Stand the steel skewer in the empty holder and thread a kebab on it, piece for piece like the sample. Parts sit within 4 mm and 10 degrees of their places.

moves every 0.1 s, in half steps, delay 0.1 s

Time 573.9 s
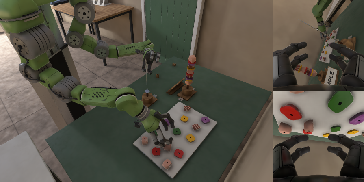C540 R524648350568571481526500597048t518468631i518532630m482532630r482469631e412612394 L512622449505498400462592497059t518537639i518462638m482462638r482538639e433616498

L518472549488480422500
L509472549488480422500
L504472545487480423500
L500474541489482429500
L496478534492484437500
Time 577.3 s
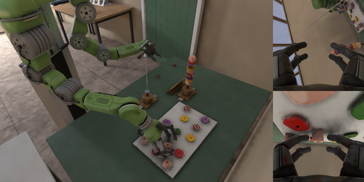C540 R525657342566571474536500593043t518471630i518529630m482529630r482471630e414614392 L515612467515472405560579487060t518538639i518462638m482462638r482538639e433623500

Rt500513500i500488500m500488500r500512500
Rt500510500i500488500m500488500r500512500
Rt500506500i500493500m500493500r500511500
Rt500493499i500500499m500495500r500505500
Rt500496498i500496497m500499499r500501499
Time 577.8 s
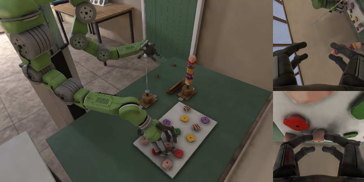C540 R525657342566571474536500593023t518481632i518520632m482516631r482484631e414614392 L515612467515472405560579487060t518538639i518462638m482462638r482538639e433622500

Rt500499498i500493496m500497498r500502498
R500496500t500505498i500489496m500493497r500506497
R499484501i500491498
R497468506500498500500t500506498
R494444514500494500500e499510501 Le500498500
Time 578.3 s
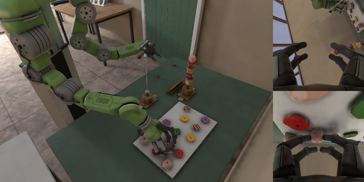C540 R525656342566571474536500593023t518478630i518516630m482509628r482490628e414614392 L515612467515472405560579487060t518538639i518462638m482462638r482538639e433623500

R490426525500490500500
R486414538500486500500i500492496
R482408549501484501500
R480408559501480501500
R480410564501478501500
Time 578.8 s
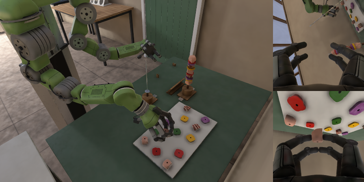C540 R523638350568571480528500596022t518479630i518517631m482508628r482492628e412612394 L515612467515472405560579487060t518538639i518462638m482462638r482538639e433622500

R478414568500476500500
R477416570500476500500
R478418571501476501500
R478420574503476500500
R478422577503474500500
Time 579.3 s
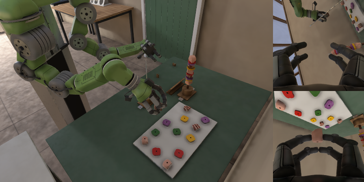C540 R517616368570571494508501600022t518479630i518517631m482508628r482492628e409606396 L515612467515472405560579486060t518538639i518462638m482462638r482538639e433622500

R478424580501474501500
R481428583501474501500
R482432587501474501500
R482436590500474500500
R483440594500474500500
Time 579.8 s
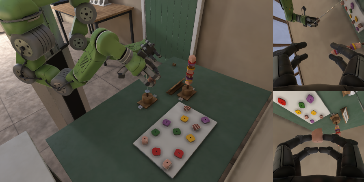C540 R512595391570571511484500599022t518479630i518517631m482508628r482492628e413603397 L515612467515472405560579487060t518538639i518462638m482462638r482538639e433622500

R484448598501474501500
R486454597501474501500
R487466590501476501500
R492480578501480501500
R495494556503486500500 L497498500
